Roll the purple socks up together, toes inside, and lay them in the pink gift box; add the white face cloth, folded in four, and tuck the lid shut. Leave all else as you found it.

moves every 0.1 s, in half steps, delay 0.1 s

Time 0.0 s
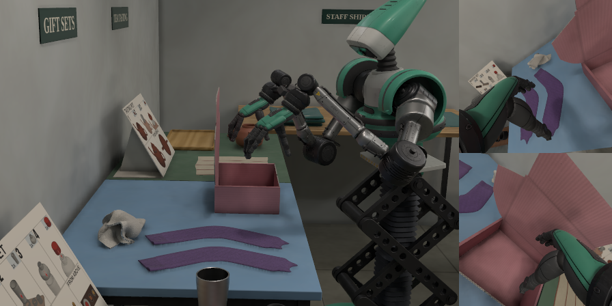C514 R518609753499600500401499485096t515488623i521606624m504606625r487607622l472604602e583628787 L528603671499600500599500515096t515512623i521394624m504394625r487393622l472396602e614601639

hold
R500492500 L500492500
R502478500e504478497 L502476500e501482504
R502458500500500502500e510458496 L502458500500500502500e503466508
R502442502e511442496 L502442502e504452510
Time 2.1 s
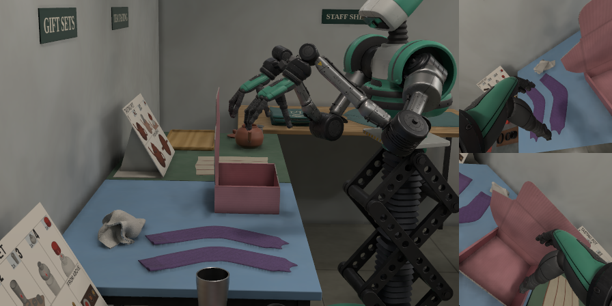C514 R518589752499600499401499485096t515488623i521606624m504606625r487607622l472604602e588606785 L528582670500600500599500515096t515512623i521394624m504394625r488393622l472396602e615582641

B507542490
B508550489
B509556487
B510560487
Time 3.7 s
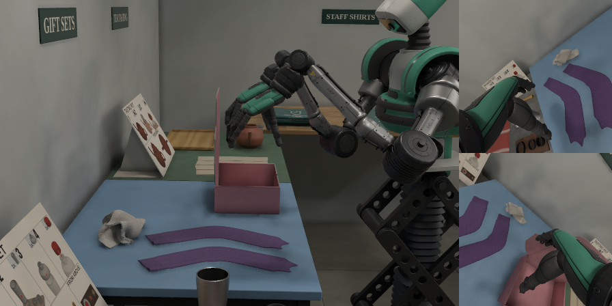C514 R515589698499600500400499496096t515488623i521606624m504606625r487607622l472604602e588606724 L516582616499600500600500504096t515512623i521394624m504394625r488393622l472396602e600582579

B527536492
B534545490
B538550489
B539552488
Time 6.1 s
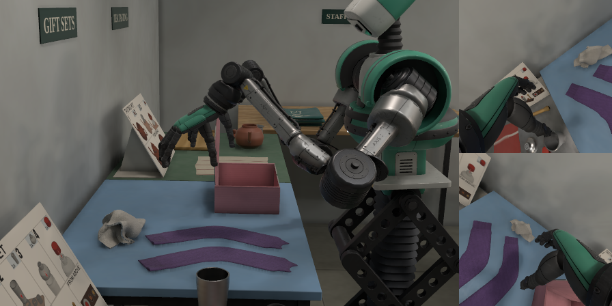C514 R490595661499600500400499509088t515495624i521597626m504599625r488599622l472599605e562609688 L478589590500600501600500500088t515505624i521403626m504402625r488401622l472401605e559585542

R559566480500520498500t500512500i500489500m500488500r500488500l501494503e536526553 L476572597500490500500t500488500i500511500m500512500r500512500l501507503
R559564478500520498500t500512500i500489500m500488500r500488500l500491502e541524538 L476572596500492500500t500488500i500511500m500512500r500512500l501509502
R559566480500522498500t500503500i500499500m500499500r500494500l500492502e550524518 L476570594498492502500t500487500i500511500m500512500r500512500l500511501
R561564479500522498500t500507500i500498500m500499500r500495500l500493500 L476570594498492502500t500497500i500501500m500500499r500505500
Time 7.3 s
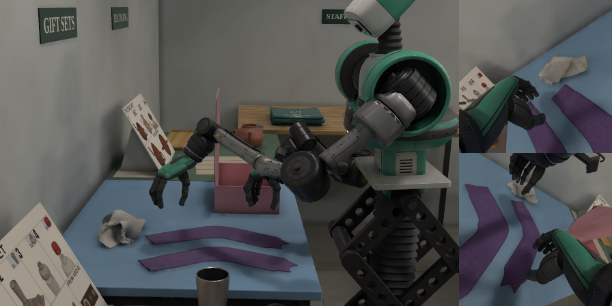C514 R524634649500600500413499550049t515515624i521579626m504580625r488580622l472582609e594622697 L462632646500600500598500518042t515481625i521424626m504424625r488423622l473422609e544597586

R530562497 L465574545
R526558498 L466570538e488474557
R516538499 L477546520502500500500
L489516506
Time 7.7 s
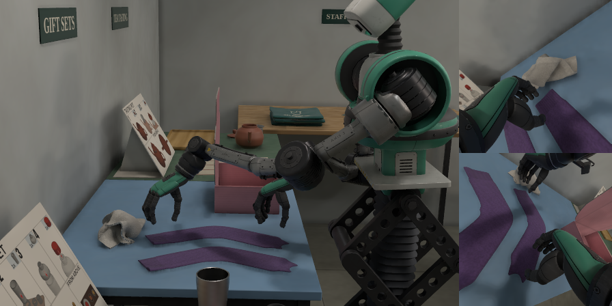C514 R530646649500600500414500551050t515514624i521579626m504580625r488580622l473582609e602623701 L455646655500600499598500519043t515482624i521424626m504424626r488423622l473422609e542594599

hold
R500498500
L500500498
hold
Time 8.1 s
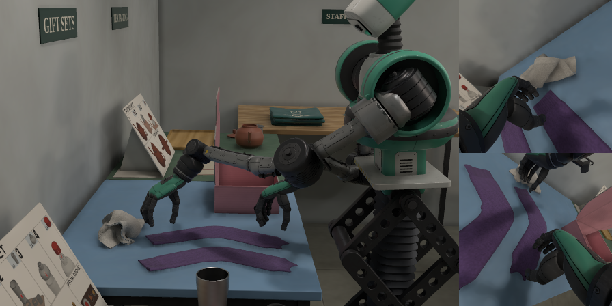C514 R530647649500600500414500551050t515514624i521579626m504580625r488580622l473582609e603623701 L455647655500600500598500519043t515482624i521424626m504424626r488423622l473422609e541592601

R500502500 L500502500t500501500i500499500m500499500r500499500l500499500
R498516500 L498516500
R498530498 L498530498
R496540501500502500500 L496540499
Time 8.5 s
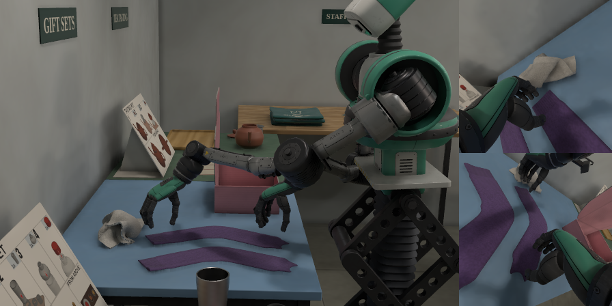C514 R530649649500600500414500551050t515514624i521579626m504580625r488580622l473582609e603623702 L454649655500600500598500519044t515483624i521424626m504423626r488423622l472421609e542592601

R496540501 L496540499
R496540501 L496540501
R498538498 L496538501
R498528498 L498526500
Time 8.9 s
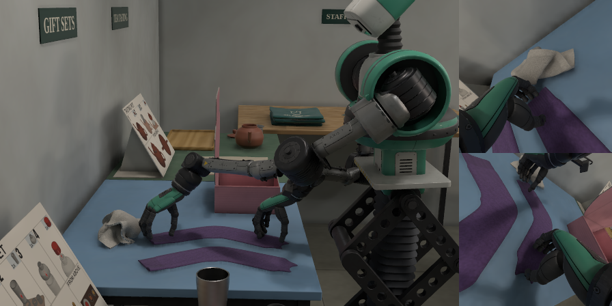C514 R529657649500600500414500552050t515514624i521579626m504580625r488580622l473582609e604623702 L453657655501600500598499519045t515483624i521424626m504423626r488422622l472421609e542592605

R498514500 L500514500
R500512500
R500508500i501501500 L500512498i501499500
L500510498t500501500
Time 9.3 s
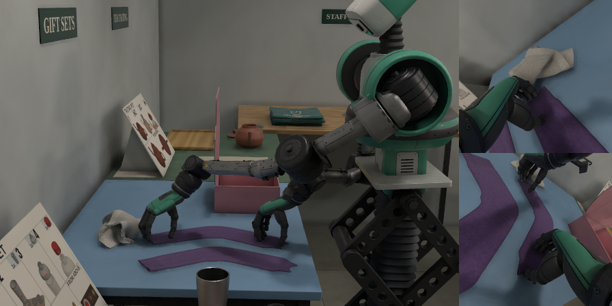C514 R529659649498600500415498552050t515514624i521578625m504579625r488580622l473582609e604622702 L453658656499600500598501519044t515483624i521424625m504423625r488422622l472421609e542592607

R500506500t500503500i500497500m500498500r500497500l500498500 L502508498t500497500i500502500m500502500r500503500l500503500
R498506500t500505500i500495500m500495500r500495500l500495500 L504508497t500495500i500505500m500505500r500505500l500505500
R496504503r500495500 L506508499r500505500l500505500
R494506503t500504500i500496500m500496500r500495500l500495500 L508508499t500495500i500505500m500504500r500505500l500505500
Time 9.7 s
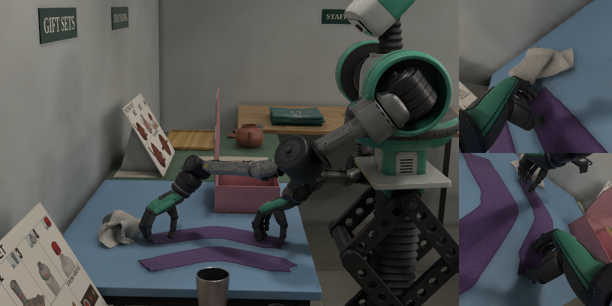C514 R529659649498600500415498552044t515517624i521577625m504577625r488577622l473578609e604623702 L453658656500600500598500519039t515481624i521426625m504427625r488426622l472424609e542592606

R494506503t500504500i500496500m500496500r500495500l500495500 L508508499t500496500i500505500m500504500r500505500l500505500
R494504503t500504500i500496501m500496501r500495500l500495500 L508508499t501496500m500504500r500505500l500505500
R494504503t500504500i500496501m500496501r500495500l500495500 L508508499t501496500i500505500m500504500r500505500l500505500
R494506503t500504500i501496500m500496500r500495500l500495500 L508508499t500496500i500505500m500504500r500505500l500505500
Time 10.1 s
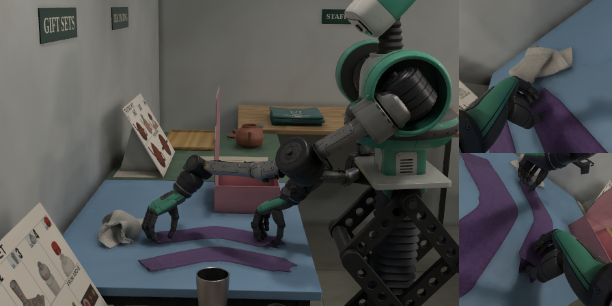C514 R527659649499600500415499552035t515522625i520571625m504572625r488571622l472572609e604623702 L454658656500600500598500519030t515476624i521431625m504432625r488432622l472431609e543593606

R495506505t500505500i501494500m500495500r500495500l500495500 L508508499t500495500m500504500r500505500l500505500
R497506505t500505500m500495500r500495500l500495500 L508508499t500495500i500505500m500504501r500505500l500505500
R494506503t500505500i500496500m500496500r500495500l500495500 L508508499t500495500i500505500m500504501r500505500l500505500
R494506503t500505500i500495500m500495500r500495500l500495500 L508508499t500495500i500505500m500504500r500505500l500505500
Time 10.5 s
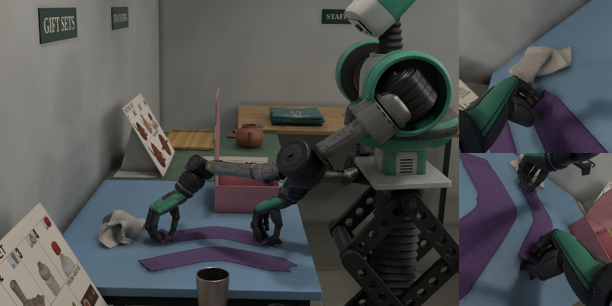C514 R526659650499600500415499552023t515527625i521565625m504566625r488564622l472566609e603623703 L455658656500600500598500519020t515471624i521437625m504436625r488438622l472437609e543594605

R494504503t500505500i500495500m500495500r500495500l500495500 L510508498t500495500i500505500m500505500r500505500l500505500
R494504503t500505500i500496500m500496500r500495500l500495500 L510508498t500495500i500505500m500505500r500505500l500505500
R494506503t500505500i500495500m500495500r500495500l500494500 L508508499t500495500i500505500m500504500r500505500l500505500
R494506503t499505500i500496500m500495500r500494500l500494500 L508508499t500495500i500505500m500505500r500505500l500505500
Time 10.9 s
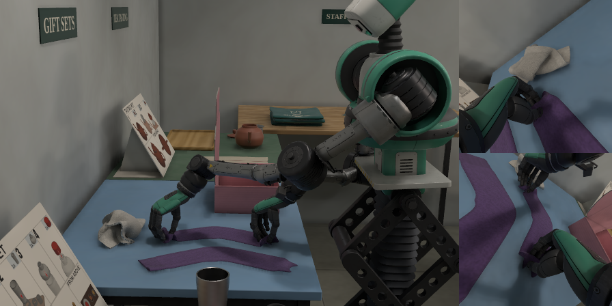C514 R525659651499600500415499552012t516533625i521559625m504560625r488558622l472560609e603623703 L457658656500600500598500519008t515466625i521443625m504443625r488445622l472443609e544595604

R496504503t499505499i500496500m500496500r500494500l501494500 L508508499t500494500i500505500m500504500r500506500l500505500
R496504503t500506499i500496500m500495500r500494500l501494500 L508508499t500494500i500505500m500504500r500506500l501505500
R494506503t500505500i500496501r500494500l500494500 L508510499t500493499i500506499m500505500l501504500
Rt500504500i500496500m500495500 L508510499t500491499i500503499m500505500
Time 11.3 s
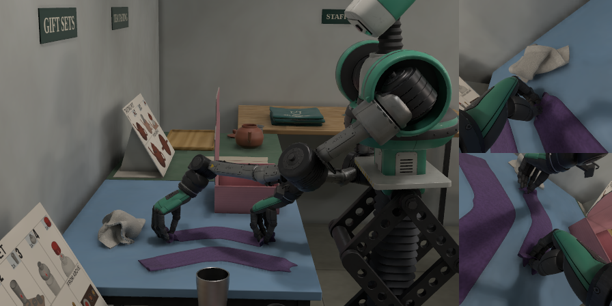C514 R524659652499600500415499552002t515538624i521554625m504555625r488551622l473552610e602623703 L458658656500600501598500519001t515462626i521447626m504447626r487451622l472449609e544596603

R498506502t500503500i500495500m500495500 Lt500496499i500502499m500506500l500501500
Rt500502499i500495499m500495500 Lt500492498i500506499m500502499
Rm500494500 L502510498t501487495i499510497m500503497
R500506500t500509498i500497499m500499499 Lt502481493i499512496m500504497
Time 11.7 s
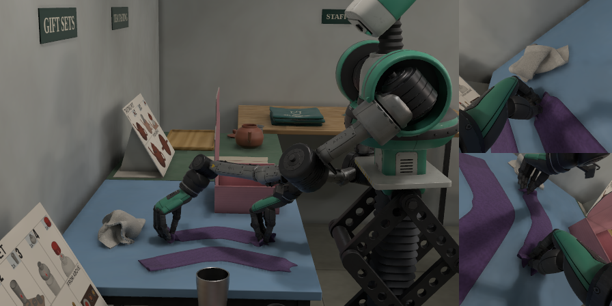C514 R524658652499600500414499552000t515535626i521550626m504550626r488548622l472549609e602623703 L458658657500600500598500519000t515462626i522447626m504449626r488453622l473451609e545596603

Rt501516496i499495498m500499498 Lt502480493i498512496
Rt502522493i499493497m501498498
Ri499492497m501496498 Lm501505498
hold
hold
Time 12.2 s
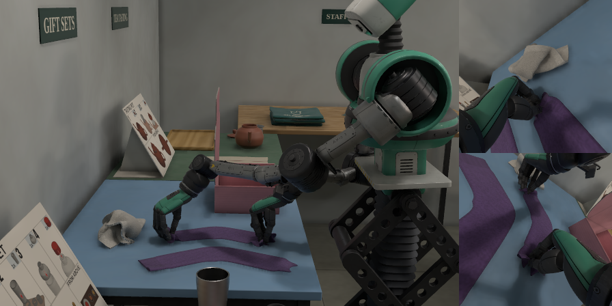C514 R524659652499600500414500552000t515537626i521550625m504551625r488547622l472549609e602623703 L458658657500600501598500519000t514462626i520448626m504448626r488453622l473451609e545596603

hold
R502478486 L503482481
R501450469500498498500 L502456465
R500432453500496500500 L499438449500498500500
R503434447e470496458 L503436445
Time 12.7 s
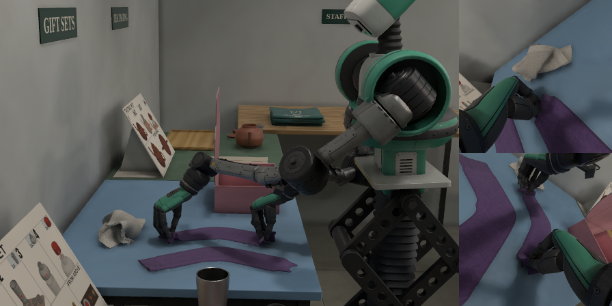C514 R524654649500600500414500552000t515537626i521550626m504550625r488547622l472549609e601623700 L459654654500600500598500519000t514462626i520448626m504448626r488453622l473451609e545597598

R504440440502496500500e453494461 L505442434500496500500
R505448432e435490467 L503448426500496498500
R505456424500496498500e427484466 L501458415498496498500
R504464420500496498500e429480464 L501464413500496498500
